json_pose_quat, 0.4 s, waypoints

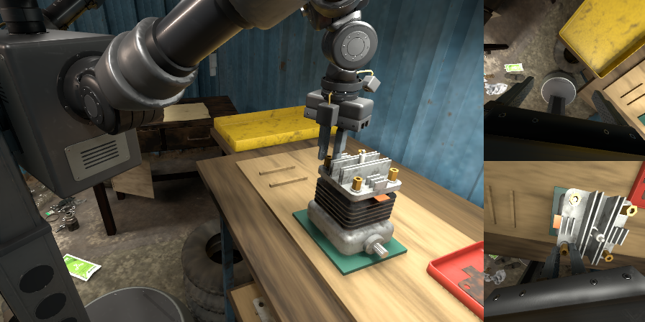R 331 -526 1035, 0 0 -100, -14 -99 0, 19. L 551 48 1102, 0 0 -100, 0 -100 0, 110. Camera -173 -690 1297, 70 53 -48, 61 -79 0
{"right": {"position": [0.331, -0.526, 1.035], "rotation": [0.001, 0.998, -0.069, 0.002], "gripper": 0.019}, "left": {"position": [0.551, 0.048, 1.102], "rotation": [0.000, -1.000, 0.000, 0.000], "gripper": 0.110}}

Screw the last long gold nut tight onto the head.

{"right": {"position": [0.331, -0.526, 1.051], "rotation": [0.000, 1.000, -0.010, 0.002]}}
